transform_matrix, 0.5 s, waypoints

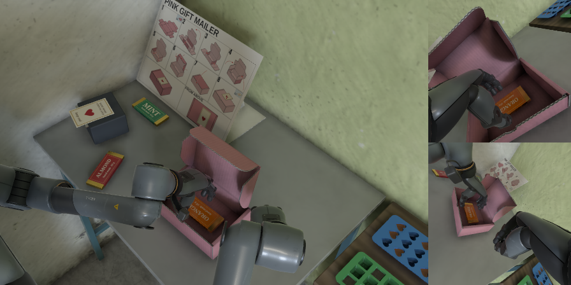R 524 -221 166, 4 4 -100, 69 72 6, 0, tips 15 42 122, 24 52 125, 6 54 124, -13 51 121. L 527 -13 69, 3 0 -100, -100 -7 -3, 58, tips 17 -9 124, 27 -84 125, 6 -84 124, -16 -84 122. Base. Camera 138 -507 1024, 44 49 -75, 74 -68 0
right matrix: -0.721 0.692 0.036 0.524 0.693 0.720 0.043 -0.221 0.004 0.056 -0.998 0.166; gripper: 0.000; thumb: 0.015 0.042 0.122; index: 0.024 0.052 0.125; middle: 0.006 0.054 0.124; ring: -0.013 0.051 0.121
left matrix: 0.074 -0.997 0.025 0.527 -0.997 -0.074 0.002 -0.013 0.000 -0.026 -1.000 0.069; gripper: 0.058; thumb: 0.017 -0.009 0.124; index: 0.027 -0.084 0.125; middle: 0.006 -0.084 0.124; ring: -0.016 -0.084 0.122
base: 0.000 0.000 0.000

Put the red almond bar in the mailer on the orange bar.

right matrix: -0.721 0.692 0.037 0.523 0.693 0.720 0.043 -0.220 0.003 0.056 -0.998 0.166; thumb: 0.017 0.044 0.122; index: 0.024 0.051 0.125; middle: 0.006 0.053 0.124; ring: -0.013 0.052 0.121
left matrix: -0.176 -0.984 -0.007 0.482 -0.984 0.176 0.004 0.078 -0.003 0.008 -1.000 0.119; gripper: 0.059; thumb: 0.017 -0.010 0.124; ring: -0.016 -0.085 0.122
